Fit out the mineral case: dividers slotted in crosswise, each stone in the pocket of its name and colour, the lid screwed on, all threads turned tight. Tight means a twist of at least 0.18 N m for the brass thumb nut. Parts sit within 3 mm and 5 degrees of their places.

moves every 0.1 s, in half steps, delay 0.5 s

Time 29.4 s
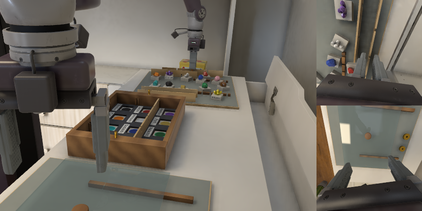C522 R468549326500600500600500505094e450431355 L539582567499600499518501598020e503469545

L498496499
L498484499
L498468499
L498448499
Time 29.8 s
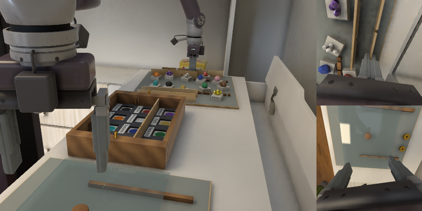C522 R467549326500600500600500505094e450431355 L539585567500600499518501598003e503473545

L497436497
L489434482500506500500
L479442462500514500500
L467460433499524502500
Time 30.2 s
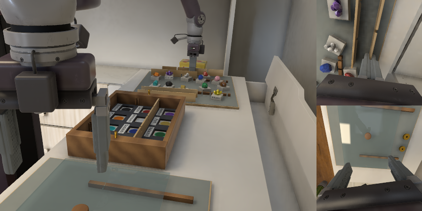C522 R468549326500600500600500505094e450431355 L539582567500600500518500598003e503469545

L457478406499532502500
L449490396497534501500
L448496393497536501500
L448498393498538499500
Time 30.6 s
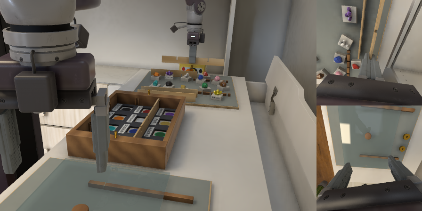C522 R468549326500600500600500505094e450431355 L537569563501600500523500597003e502454543

L448498393498538499500
L448498395499536502500
L448498393499536502500
Re500498500 L448498393498538499500e491492417
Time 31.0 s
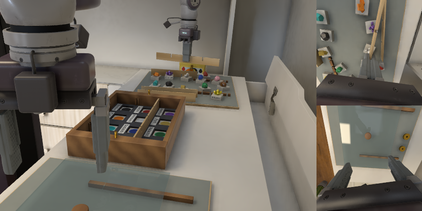C522 R468549326500600500600500505094e450431355 L527566542500600500546500589003e503444532

Re501500498 L448498395498538499500e471498413
L449498396499536502500
L452498394499536502500
L454498395498538499500
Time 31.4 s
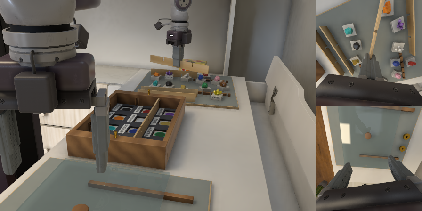C522 R467549326500600500600500505094e450431355 L517566518500600500569500573003e504440516

L454498395498538499500
L454496395497536501500
L451498396497536501500
L451500396498538499500
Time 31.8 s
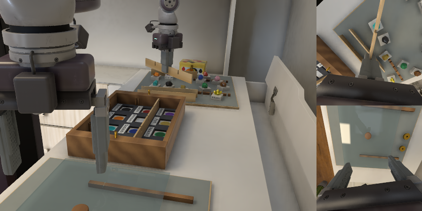C522 R467549325500600500600500505094e450431355 L505566495500600501586500551003e499439495

L451500398498538499500
L450500400498536499500
L450500402498536499500
Re500504500 L454502408498534499500e466504416
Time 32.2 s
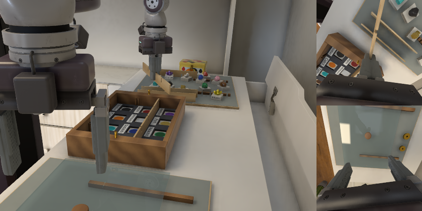C522 R467549325500600500600500505094e450431355 L495565471500600500597500525003e488439475

L457504417497528501500e469506425
L464510434496522501500e473512452
L474512450495518503500e477516474
L487512469493512502500
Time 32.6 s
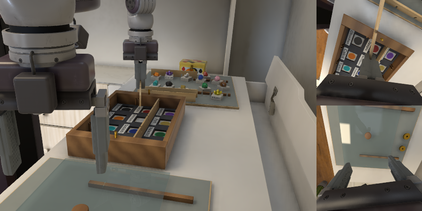C522 R467549325500600500600500505094e450431355 L485565448500600500600500497003e477439457

L495510484
L497508497
L497504501497500501500
hold
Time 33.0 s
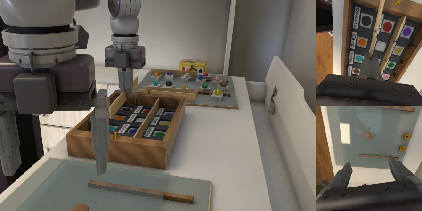C522 R467549325500600500600500505094e450431355 L477567433499600499598500480003e471441445

L499500502
hold
hold
hold
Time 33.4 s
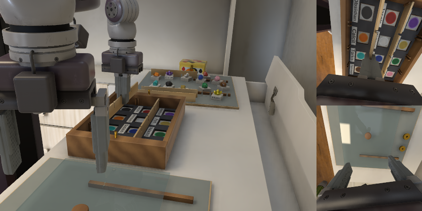C522 R467549325500600500600500505094e450431355 L476569431499600496597500478003e469444447

hold
hold
L498498506
hold
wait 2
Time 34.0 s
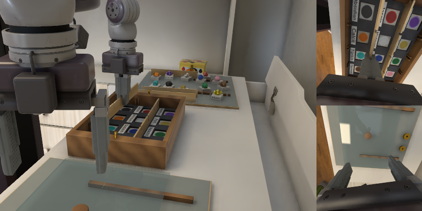C522 R467549325500600500600500505094e450431355 L476569431498600496597501478003e469444448

L497510501
L497518501501500498500
L497516501
L497510501500500500500
L499504504
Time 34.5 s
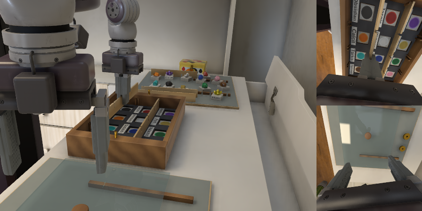C522 R467549325500600500600500505094e450431355 L476569431498600496597501478003e469444448

L500502506
L499502504503500499500
L499504504504500499500
L499506504504500499500
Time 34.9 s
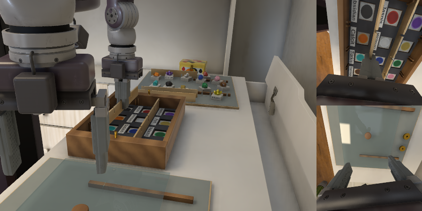C522 R467549325500600500600500505094e450431355 L476573431499600496597500478003e469447447

L499506504503500499500
L497504501
L497502501500500500500
hold
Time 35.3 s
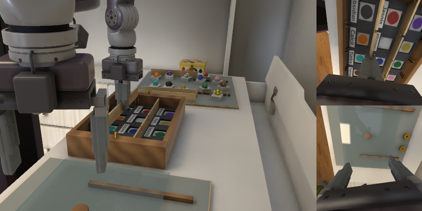C522 R467549325500600500600500505094e450431355 L476574431499600498598500478003e470448444

hold
hold
hold
L499500504
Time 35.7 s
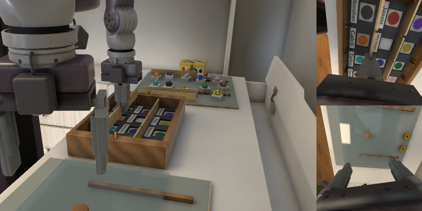C522 R467549325500600500600500505094e450431355 L476575431500600500598500478003e471448441

L501502504
L499506504
L499508502
L499508502
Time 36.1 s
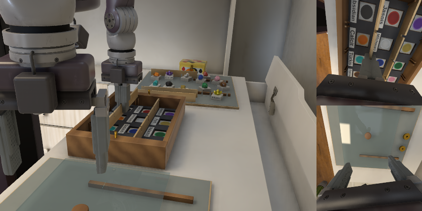C522 R467549325500600500600500505094e450431355 L476575431500600500598500478003e471448440

L499508502
L497508503
L497506503
L499506502
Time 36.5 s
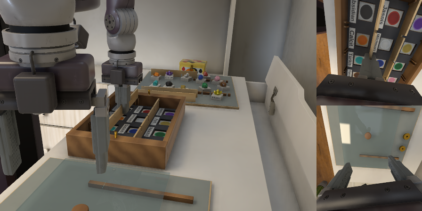C522 R467549325500600500600500505094e450431355 L476576431500600500597500478003e472450440

L499508502
L499508502
L497508501
L497508501
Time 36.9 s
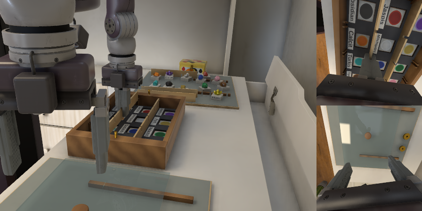C522 R467549325500600500600500505094e450431355 L476578431500600500598500478003e472452440

L499506504
L499506504
L499508502
hold
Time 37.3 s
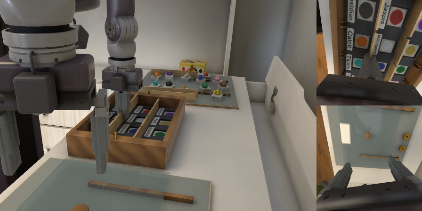C522 R467549325500600500600500505094e450431355 L476580431500600500598500478003e472454440

hold
hold
L497502501500500500510
hold
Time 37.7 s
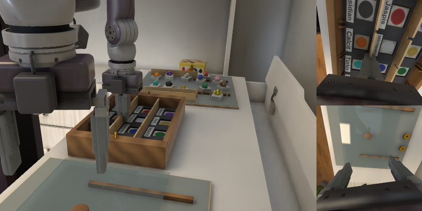C522 R467549325500600500600500505094e450431355 L476582431500600500598500478003e472456440

hold
hold
L499482504
L499458504
